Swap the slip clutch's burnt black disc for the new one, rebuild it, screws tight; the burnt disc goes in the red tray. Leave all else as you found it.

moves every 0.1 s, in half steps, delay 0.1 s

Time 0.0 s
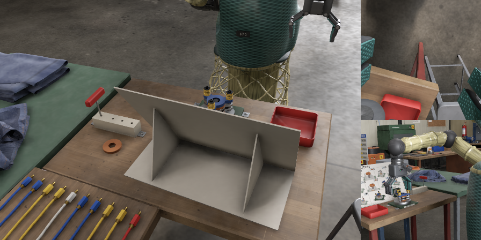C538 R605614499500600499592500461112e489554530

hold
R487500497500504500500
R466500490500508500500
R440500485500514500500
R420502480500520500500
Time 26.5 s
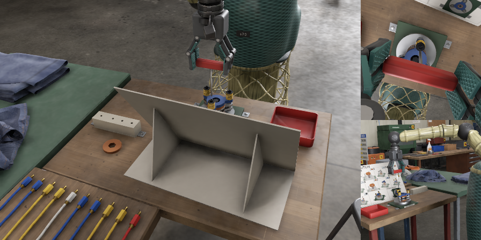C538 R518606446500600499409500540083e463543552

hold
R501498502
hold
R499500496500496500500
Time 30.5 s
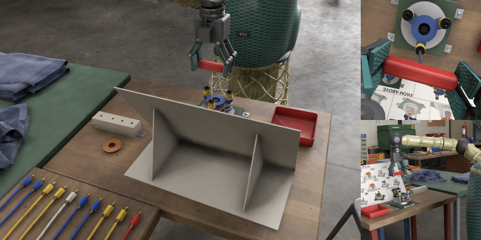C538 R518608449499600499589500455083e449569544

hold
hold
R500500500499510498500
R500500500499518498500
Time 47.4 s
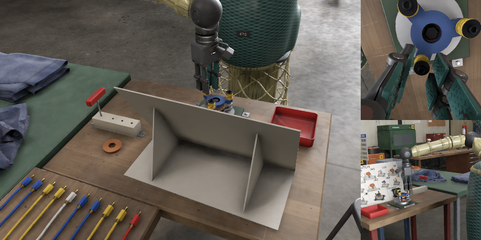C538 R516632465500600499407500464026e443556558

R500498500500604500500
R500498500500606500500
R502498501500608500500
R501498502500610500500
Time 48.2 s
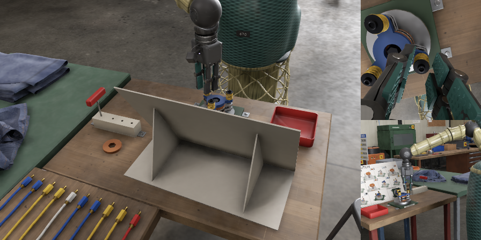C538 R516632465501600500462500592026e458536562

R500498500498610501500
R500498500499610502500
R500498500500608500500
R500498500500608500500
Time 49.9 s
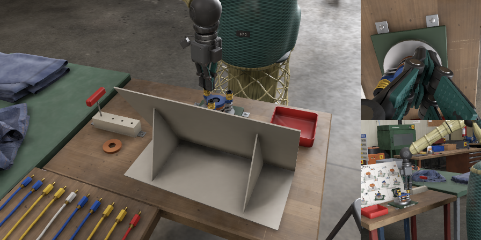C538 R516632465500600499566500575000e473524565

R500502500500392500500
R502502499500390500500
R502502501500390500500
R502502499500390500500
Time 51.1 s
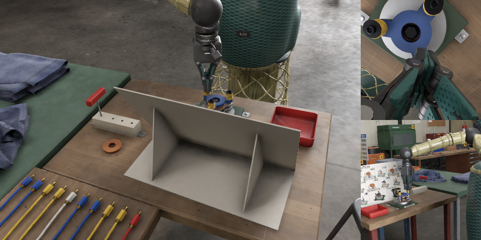C538 R516631465500600499402500481000e444555559

R500502500500396500500
R500502500500396500500
R501502498500396500500
R501502498500396500500
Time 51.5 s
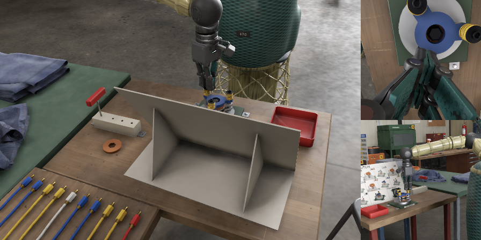C538 R516631465500600499445499417000e440563557

R503502497502396499500
R503502497500396500500
R504502499500396500500
R504502501500396500500
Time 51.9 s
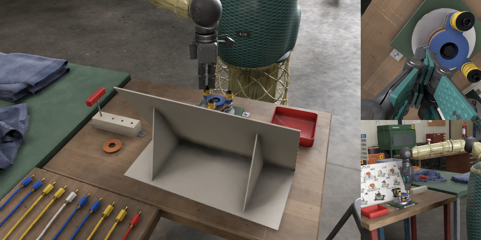C538 R516631465499600499531499405000e437569555

R504502501501396498500
R506502500501396498500
R506502500500398500500
R506502500500396500500
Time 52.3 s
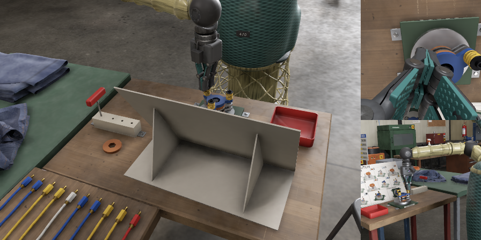C538 R516631465499600499589500455000e436575554

R504502501502396499500e494532491
R502502501502396499500
R502502501500422500500
R502502499500466500500
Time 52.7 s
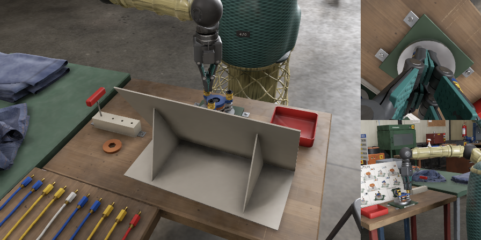C538 R516631465500600499597501524000e435581552

hold
hold
R500500500500502500520
hold
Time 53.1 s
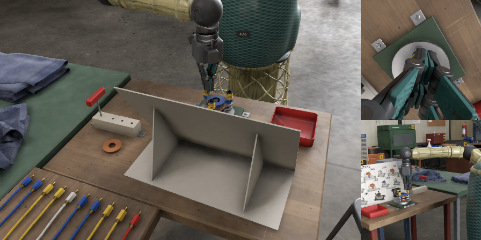C538 R516631465500600499596500528000e435581552

hold
hold
hold
R502498499500528500500
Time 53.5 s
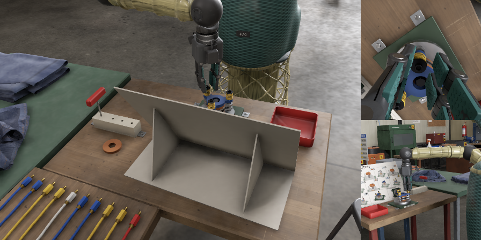C538 R516632465500600499596500527026e434581552

R502498499500570500500
R500500500500596500500e504480505
R501500502500602500500
R500500500500604500500
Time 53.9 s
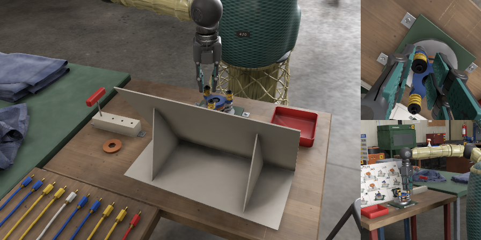C538 R516632465500600499596500473026e435577553

R500500500500604500500
R502500499500604500500
R500498500500604500500e506476507
R500498500500602500500
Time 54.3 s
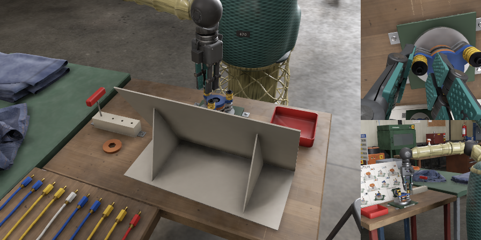C538 R516632465500600500548500412026e437571555

R500500500500604500500
R500500500498604501500
R500498500498604501500
R501498502500604500500
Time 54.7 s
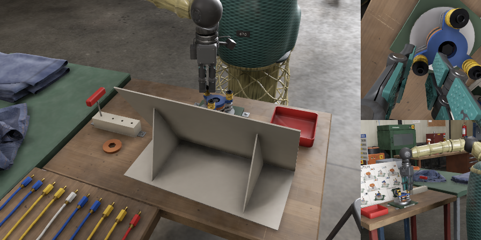C538 R516632465500600499462499407026e440563556

R500500500500604500500
R502500499500602500500
R500498500500604500500e515470508
R500498500500604500500
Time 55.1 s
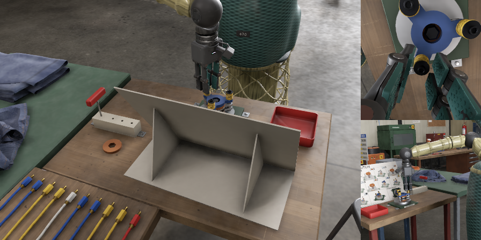C538 R516632465500600500412500453026e444556558

R500500500500604500500
R500500500498608501500
R501500502500608500500
R500498500500608500500
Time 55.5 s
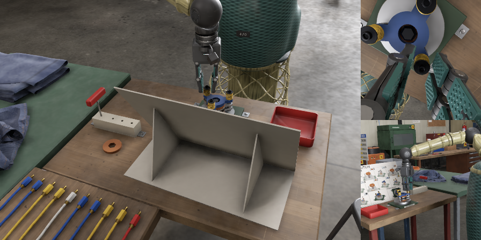C538 R516632465500600500409500542026e449547560

R499498498500608500500
R500498500500608500500
R501498502500610500500
R501498502498610501500
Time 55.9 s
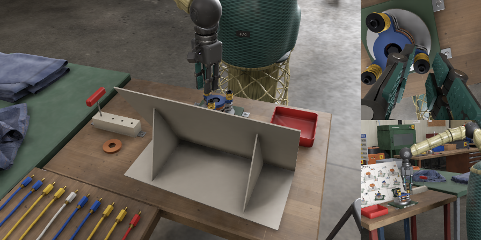C538 R516632465501600500460500592026e457537562

R500498500499608502500
R500498500500608500500
R499500498500610500500
R500500500500606500500
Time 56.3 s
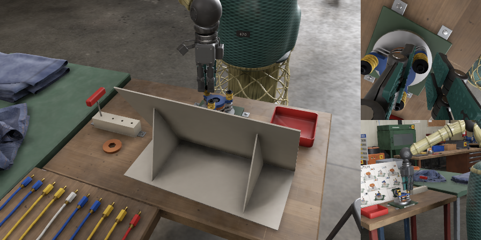C538 R516632465500600499542500591026e470526565

R500498500500570500500
R500498500500528500500
hold
R500500500500498500474
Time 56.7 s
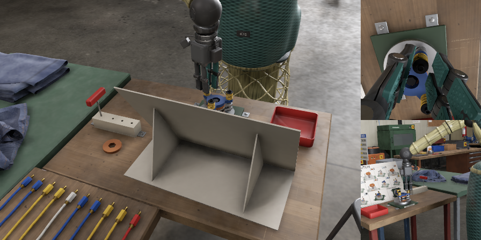C538 R516632465500600499576500565026e476522565

hold
hold
hold
R500500500500498500500
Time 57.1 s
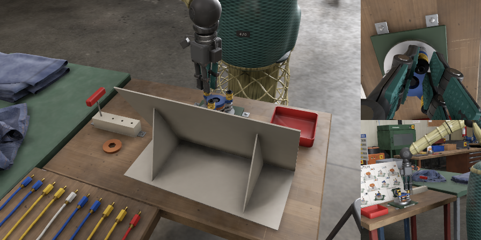C538 R516632465500600499575500566017e475522565

R502500499500464500500
R502500499500418500500
R502500501500394500500
R502500501500390500500
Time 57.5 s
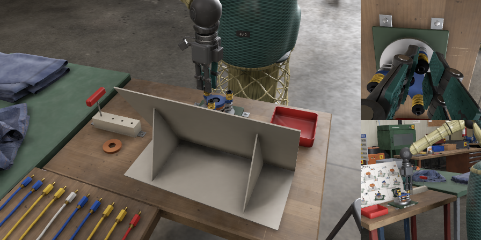C538 R516632465500600499543501590017e467528564

R502500501500390500500
R502500501501390498500
R502500501501390498500
R502500501502390499500
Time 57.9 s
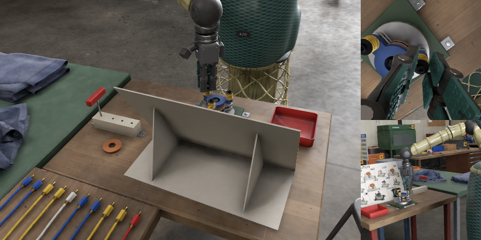C538 R516632465500600499453500588017e455539562

R502500501500390500500
R504500501499390498500
R504500501501390498500
R504500501502390499500
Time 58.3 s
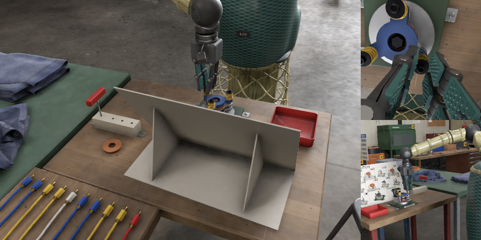C538 R516632465499600499406500534017e447549560

R504500501502392499500
R504500501501394498500
R504500501501394498500
R504500501499396498500
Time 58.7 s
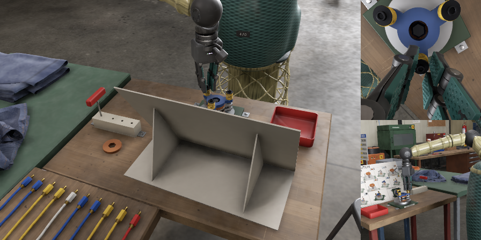C538 R516632465499600499411499455017e442558558

R504500501499396498500
R504500501502396499500
R504500501502396499500
R504500501499396498500
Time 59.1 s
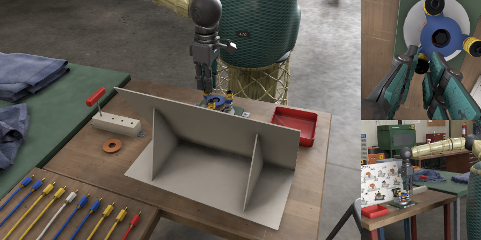C538 R516631465499600499479499402017e439565556

R504500501499394498500
R504500501502394499500
R506500500502396499500
R506500500500396500500
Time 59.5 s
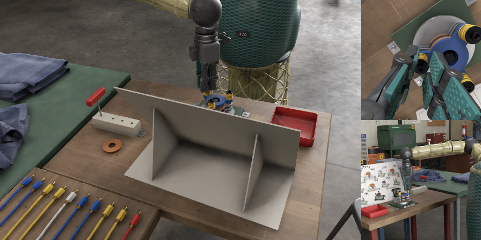C538 R516631465499600499547500412017e437572555

R506500500499396498500e491536490
R504500501501394498500
R506500500501396498500
R506500500500394500500
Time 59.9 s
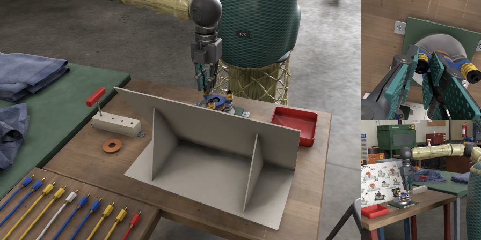C538 R515631465500600499598500480017e435579553

R506500500500402500500
R506500500499440498500
R506500500499478498500
hold
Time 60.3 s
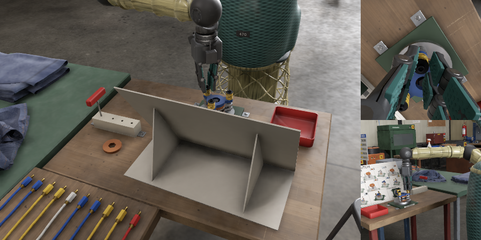C538 R515631465500600499596501526017e434581552

hold
R502500499500500500500
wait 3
R500500500
hold
hold
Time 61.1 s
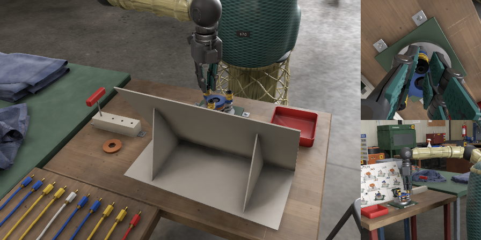C538 R515631465500600499596501528017e434581552

hold
R502500499500500500510
R502500499500500500509
hold
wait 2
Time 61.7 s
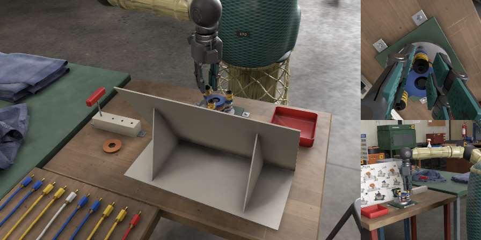C538 R516631465500600499596501528026e434581552

R502500501500526500500
R504500501500568500500
R504500501500594500500
R502500499500602500500
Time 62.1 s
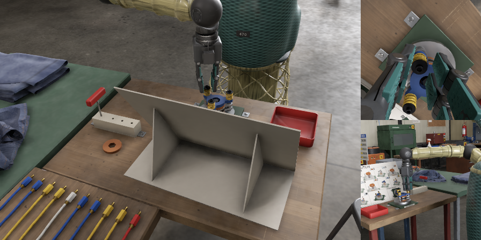C538 R516632465500600499597500475026e435578553

R500500500499604498500
R500498500500604500500e504478507
R501498502500604500500
R502500499500602500500
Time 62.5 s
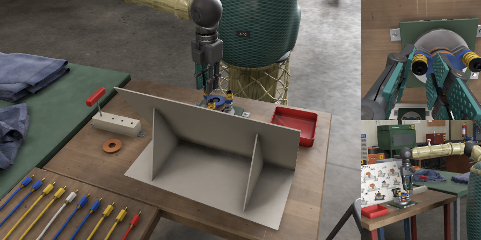C538 R516632465500600499558500419026e436573554

R500500500500602500500
R500500500500604500500
R500500500500604500500
R500498500500604500500
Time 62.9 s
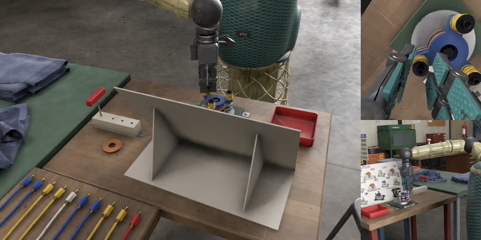C538 R516632465500600500483500401026e439565556

R500498500500604500500
R500498500498602501500e510472508
R501500502498604501500
R500500500500604500500
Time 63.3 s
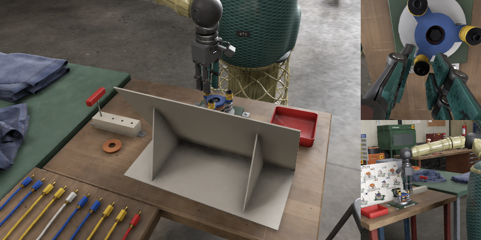C538 R516632465500600499418499443026e442558558

R502500499500604500500
R500498500500606500500
R500500500500608500500
R500500500500608500500
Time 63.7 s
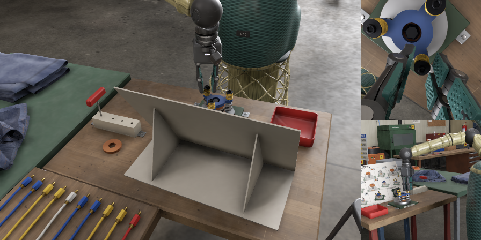C538 R516632465500600500402500520026e447550559

R500498500500608500500
R500498500498608501500
R501500502498608501500
R501500502500610500500
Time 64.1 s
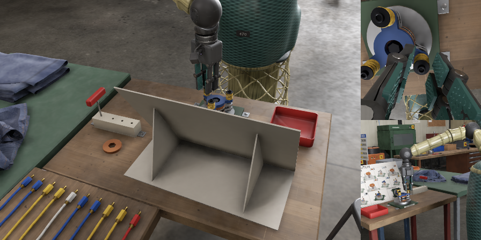C538 R516632465500600499449501586026e455539562

R500498500500610500500
R499498498500608500500
R500498500500608500500
R500498500500608500500
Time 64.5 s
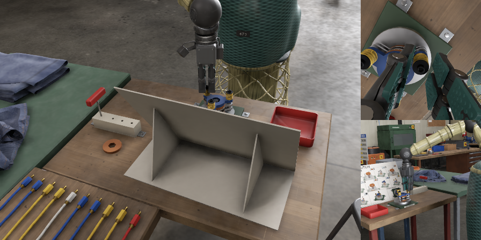C538 R516632465500600499540500592026e466529564

R500498500500606500500
R500500500500574500500
R500500500500530500500
R498500501500506500500
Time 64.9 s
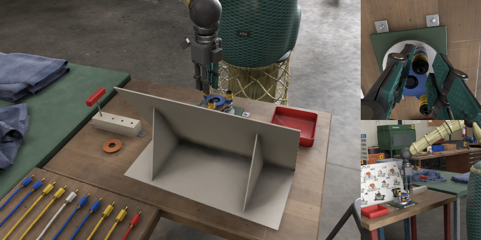C538 R516632465501600499575500566026e475523565

R500500500500500500474
hold
hold
hold
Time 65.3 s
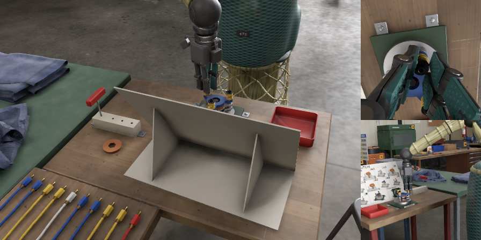C538 R516632465501600499575500566017e475522565

hold
R500500500501466502500
R502500499501422502500
R500500500500398500500
R500500500499392498500
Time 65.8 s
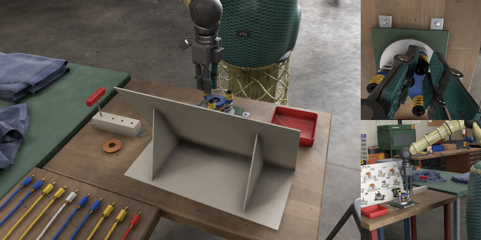C538 R516632465499600500545501589017e468528564

R502500499501388498500
R502500499501390498500
R502500501499392498500
R502500501499390498500
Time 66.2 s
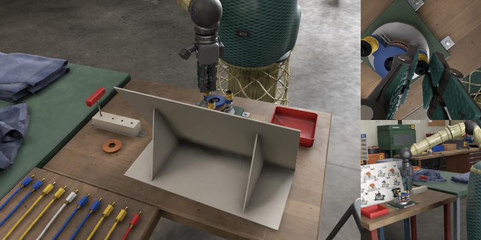C538 R516632465500600500464500593017e455539562

R502500501500390500500
R502500501500390500500
R502500499502390499500
R502500499502392499500
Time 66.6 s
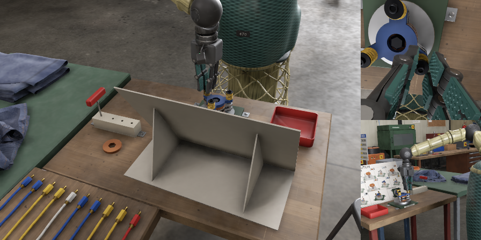C538 R516632465499600499403499526017e448549560

R502500501501394498500
R502500501499394498500
R502500501500394500500
R502500499502396499500
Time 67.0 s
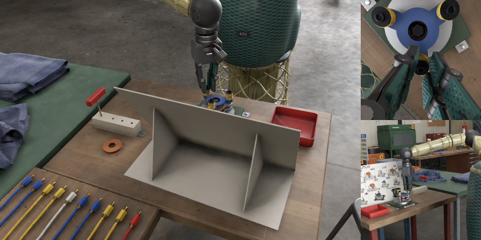C538 R516632465500600499410499456017e442558558

R502500499502396499500
R502500499500396500500
R502500499499396498500
R502500499500396500500
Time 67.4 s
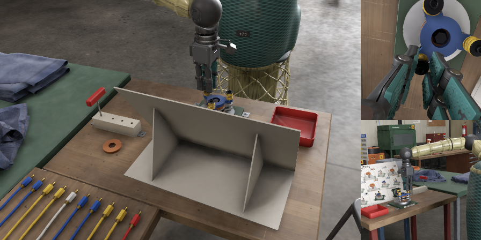C538 R516632465500600499478499403017e439565556

R502500499500396500500
R502500499500396500500
R502500499500396500500e489538491
R502500499502396499500
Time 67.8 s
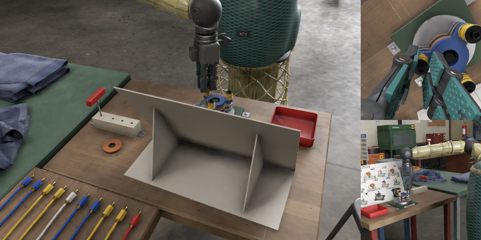C538 R516632465499600499554499416017e436573555

R502500499502396499500
R502500499500396500500
R502500499500396500500
R502500499500396500500
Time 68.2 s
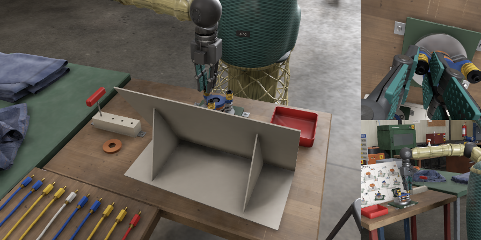C538 R515632465500600499595500470017e435578553

R502500499500402500500
R502500499500436500500
hold
hold
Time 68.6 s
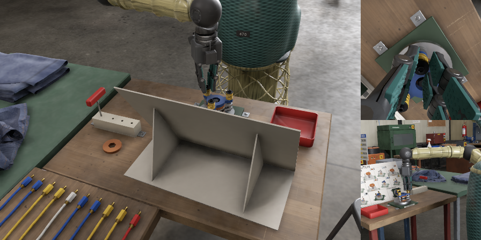C538 R515632465500600499596500527017e434581552

hold
R502500499500500500510
R502500499500500500509
hold
